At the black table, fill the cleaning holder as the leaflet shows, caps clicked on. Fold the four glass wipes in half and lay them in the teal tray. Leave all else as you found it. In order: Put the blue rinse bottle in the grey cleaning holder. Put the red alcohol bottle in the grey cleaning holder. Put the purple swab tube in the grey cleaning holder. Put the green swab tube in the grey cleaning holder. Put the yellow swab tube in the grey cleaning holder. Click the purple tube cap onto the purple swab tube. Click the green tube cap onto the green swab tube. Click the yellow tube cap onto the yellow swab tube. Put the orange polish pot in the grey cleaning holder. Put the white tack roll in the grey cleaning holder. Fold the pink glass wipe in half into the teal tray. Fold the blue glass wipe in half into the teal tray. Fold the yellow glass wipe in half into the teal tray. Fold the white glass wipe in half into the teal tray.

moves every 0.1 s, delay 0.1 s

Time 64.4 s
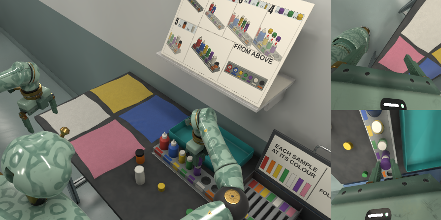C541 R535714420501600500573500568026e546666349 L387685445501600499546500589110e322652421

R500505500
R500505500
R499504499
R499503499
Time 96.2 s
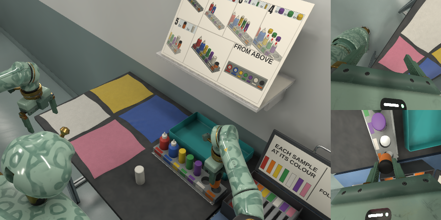C541 R550716402500600500573500568035e554668331 L387685445501600499546500589110e322652421

R503512500
R500505500
hold
hold
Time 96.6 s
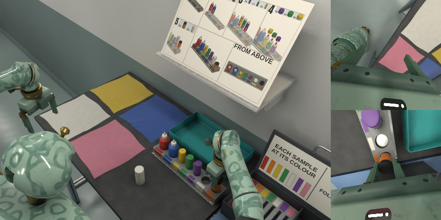C541 R552721402501600500573500568035e554670330 L387685445501600499546500589110e322652421

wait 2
R499500500
R499502500
R499504499
R499505499
R500504500
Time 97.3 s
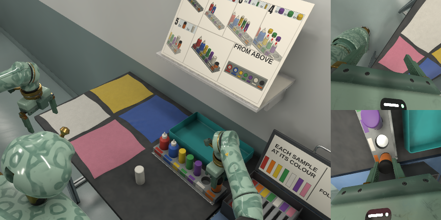C541 R551722402501600500573500568035e554671330 L387685445500600499546500589110e322652421

R500502500
hold
R499500499
hold
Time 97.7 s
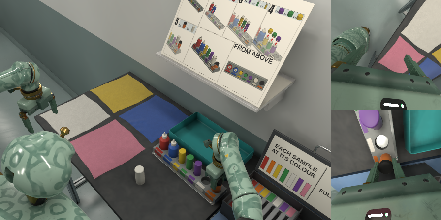C541 R552723403501600500573500568035e554672330 L387685445500600499546500589110e322652421

hold
R500500500
R500502500
R500505499
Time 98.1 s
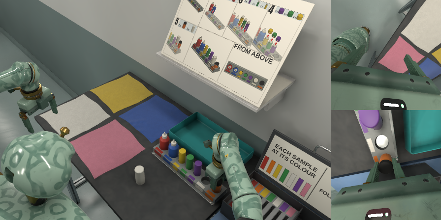C541 R551724403501600500573500568035e554672330 L387685445501600499546500589110e322652421

R500507499
R500508499
R500508500
R500506500
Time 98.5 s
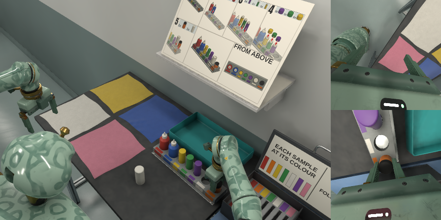C541 R552728403501600500573500568035e554674330 L387685445501600499546500589110e322652421

R499503500
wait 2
R500501499
hold
R500501499500500500519
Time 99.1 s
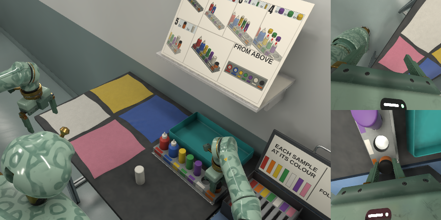C541 R551729403501600500573499568035e554674330 L387685445501600499546500589110e322652421

hold
hold
hold
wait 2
R500494500
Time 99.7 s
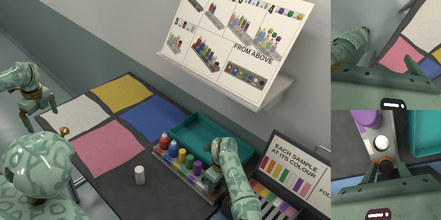C541 R551729402501600500573500568054e554674330 L387685445501600499546500589110e322652421

R500488500
R499478499
R499469499
R497461500
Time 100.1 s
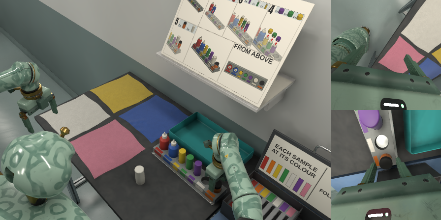C541 R551720402501600500573499568054e554670330 L387685445500600499546500589110e322652421

R491460501
R477473504
R463488507
R456496508e496504515
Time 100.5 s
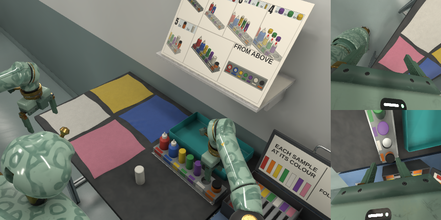C541 R542708404501600500573499568054e553664334 L387685445500600499546500589110e322652421

R456499508
R456500508
R455500508
R455500508
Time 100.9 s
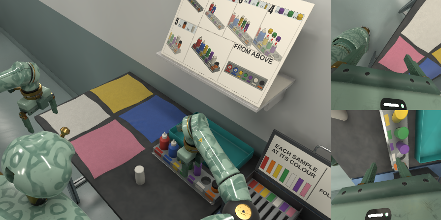C541 R522708408501600500573499568054e549666342 L387685445500600499546500589110e322652421

R456500508
R456500508
R456499509
R455499509
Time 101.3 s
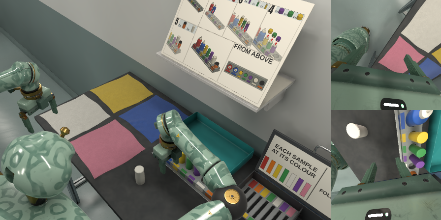C541 R502708412501600500573499568054e543666353 L387685445500600499546500589110e322652421

R455500508
R455502508
R459505508
R471519505e485517518
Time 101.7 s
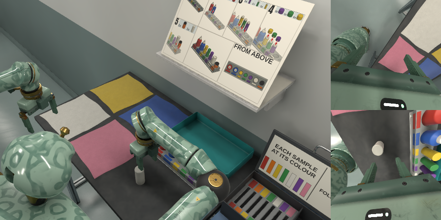C541 R483709415501600500573499568054e533667365 L387685445500600499546500589110e322652421

R485534503500500500500e493526509
R495538501e498526503
R499533500e501523499
R500524499
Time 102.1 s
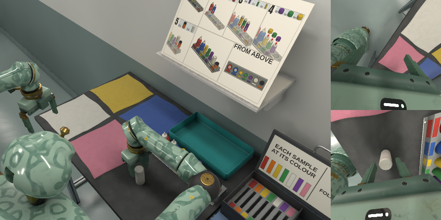C541 R479723416501600500573499568054e531675368 L387685445500600499546500589110e322652421

R500514499
R500506500
hold
hold
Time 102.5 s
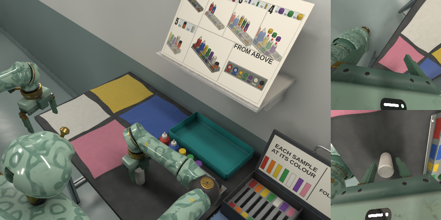C541 R479729416501600500573499568054e532680367 L387685445501600499546500589110e322652421

hold
R500499499500500500495
hold
R500499499500500500495
hold
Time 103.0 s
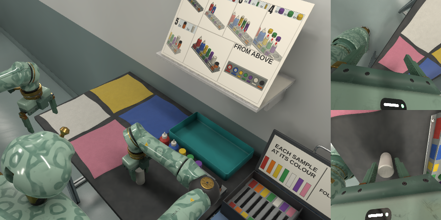C541 R479728416501600500573499568044e532680367 L387685445501600499546500589110e322652421

R500500500500500500495
hold
R500499499500500500495
R500499499
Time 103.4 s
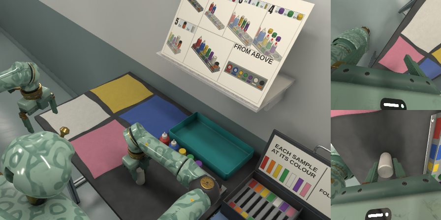C541 R479729416501600500573499568039e532680367 L387685445501600499546500589110e322652421

R500499500500500500495
hold
hold
hold
R500495499
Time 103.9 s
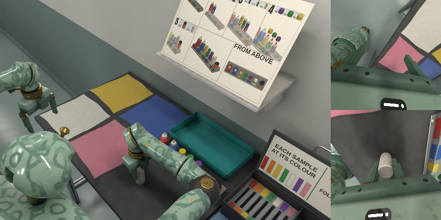C541 R479728416501600500573499568035e532680367 L387685445501600499546500589110e322652421

R500489499
R502479498500500500505
R506472496
R518475491
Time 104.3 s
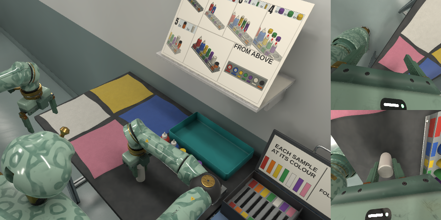C541 R480722416501600500573499568035e532677367 L387685445501600499546500589110e322652421

R531482486
R538488484
R540493483
R540495482
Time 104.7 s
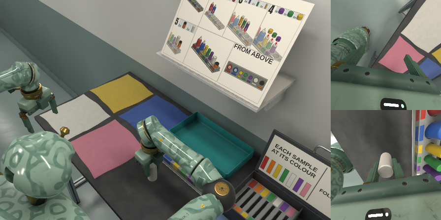C541 R496715409500600500573499568035e543670355 L387685445501600499546500589110e322652421

R539495482
R540494482
R540495483e515499468
R541495486
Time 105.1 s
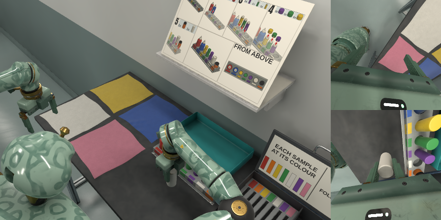C541 R514713402500600500573500568035e551669340 L387685445501600499546500589110e322652421

R541495491500500500500
R540496501
R539497512
R537499522 L500500500
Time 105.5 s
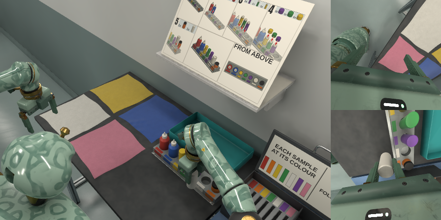C541 R530711401500600500573500568035e553668334 L387685445501600500546500589110e322652421

R532501527
R522510521
R513519513
R506519506501500499500
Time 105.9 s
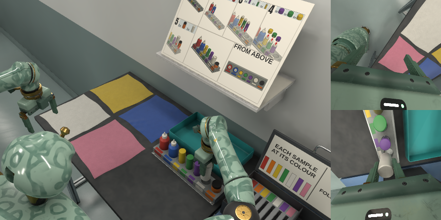C541 R543716411500600499573500568035e551668340 L387685445501600499546500589110e322652421

R501513502
R499506500
hold
hold
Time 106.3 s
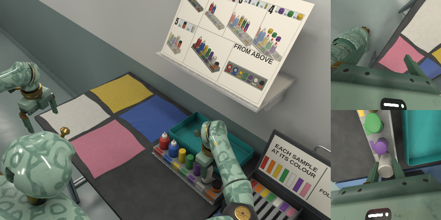C541 R543719412501600500573499568035e551670340 L388685445501600499546500589110e322652421

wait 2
R499500499
R499502499
R500504500
R500505500
R500504500
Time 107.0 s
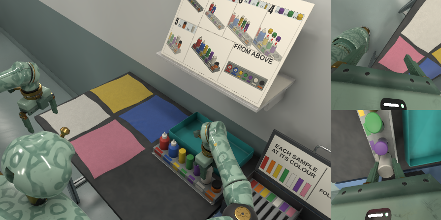C541 R543721412501600500573500568035e551671340 L388685445501600499546500589110e322652421

R500502499
hold
hold
hold
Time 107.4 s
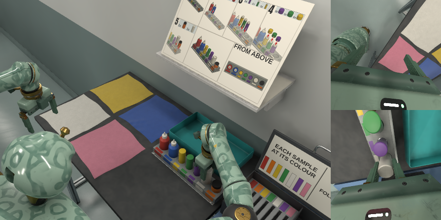C541 R543722412501600500573499568035e551672340 L388685445501600499546500589110e322652421

R500501500
R500502500
R499505499
R499507499
R500508500
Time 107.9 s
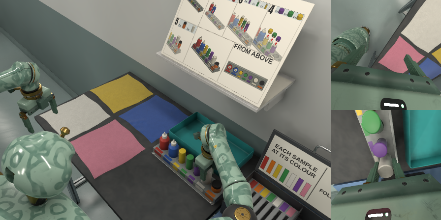C541 R543724411501600500573499568035e551673340 L387685445501600499546500589110e322652421

R500508500
R500506499
R500503499
hold
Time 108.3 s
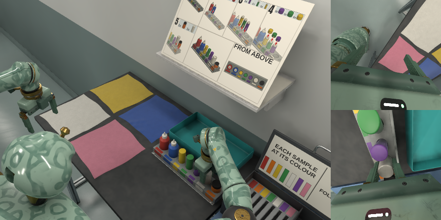C541 R543727412501600500573499568035e551674340 L388685445501600499546500589110e322652421

hold
R500501500500500500519
hold
hold
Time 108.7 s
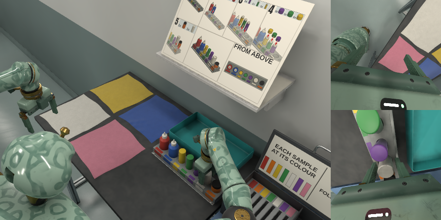C541 R543727412501600500573499568054e551674340 L387685445501600499546500589110e322652421

hold
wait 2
R500494499 L502501498
R500488499 L505504495500500500493
R499479499 L510508491
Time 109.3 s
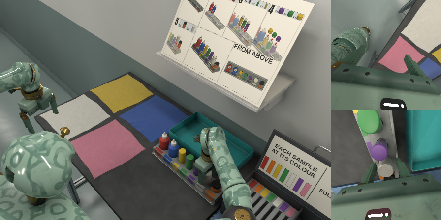C541 R543725412501600500573499568054e551673340 L389686444500600499546500589103e322652422

R498471499 L515511488500501500493
R495464497 L519514485
R489463493500500500497 L521516482500501500492
R478475487 L522516481
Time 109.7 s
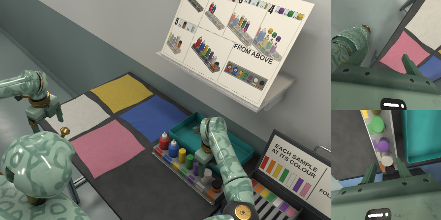C541 R541711410501600501573499568051e551666339 L397693438500600499547501588088e327652425

R467490481 L522516482501501500493
R462499479 L522517482
R461503479499499500497 L522517482500501499493
R460505480499498501500 L522516483
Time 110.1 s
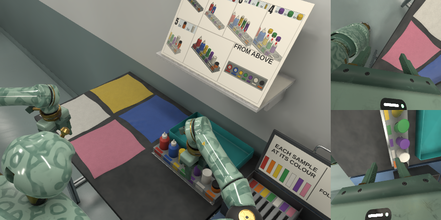C541 R525709402502600501573498569048e552666336 L407700430500600500548500588074e334651430

R460507482499496501500e500510503 L522516483500501499492
R459509484500494501500 L522517482
R459510486500493501500 L522517482500501500493
R458511486499492500500 L522517482
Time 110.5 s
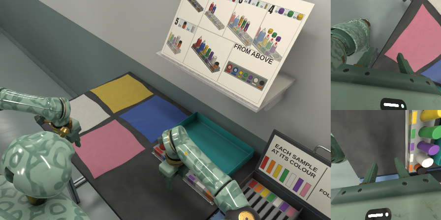C541 R508712394501600501567499574048e551669338 L417708423500600500549500587059e345651435

R459512487499491500497 L522516483500501499493
R459511487500492501500 L522516483
R459511487500492501500 L522516483500501500494e530499506
R464510488500492501500 L519515484
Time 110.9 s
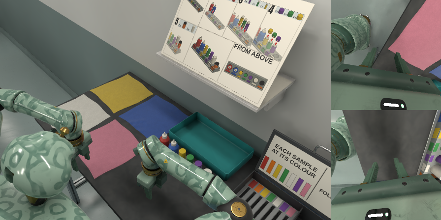C541 R490717389501600500557499582045e547673347 L427716415500600500550500587046e359651438

R469509489500494501500 L516513486
R477506493500496500500 L512509491
R487503496500497500500 L507505495
R494501498 L503502497
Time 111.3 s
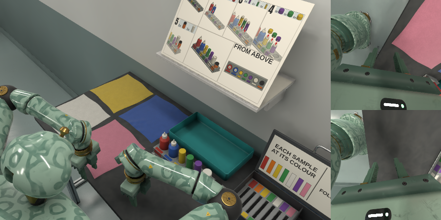C541 R480720385501600501551499586045e543675354 L433720411500600500550500586046e367652439

hold
L500499500
hold
hold
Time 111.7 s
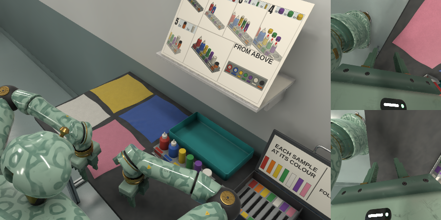C541 R479720385501600501551499586045e543675354 L433720411500600500550500586046e367652440

hold
B501501499
B502505497
B505511494
B508518490
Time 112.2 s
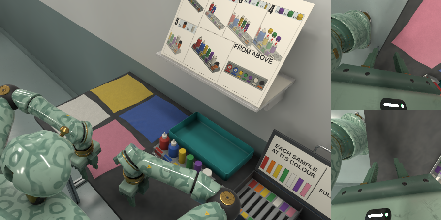C541 R478720386501600501551499586045e542675355 L433720413500600500551500586046e367652442

R499500500 B511523487
B513528484
B515533482
B517537479
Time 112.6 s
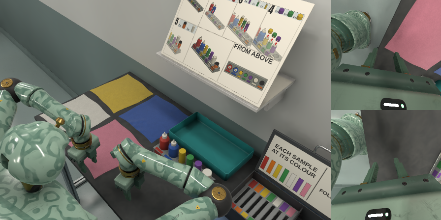C541 R475720392501600501555499584045e538675358 L430720421500600500555500584046e365652451

B520541477
B521544475
B522545474
B523547473
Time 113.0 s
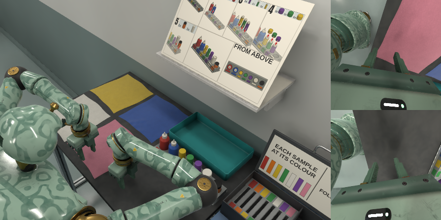C541 R467720406501600501562499579045e527675366 L425720438500600500561500579046e363652475

B523548473
B523549473
B523549473
B522547474
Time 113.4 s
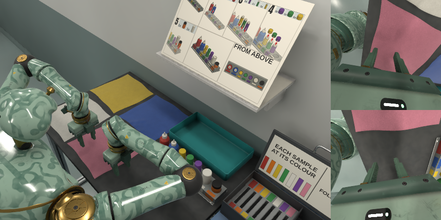C541 R461720420501600500568499573045e517675376 L421720455500600500568500574046e363652497

B521545474
B520541476
B519538478
B516535481
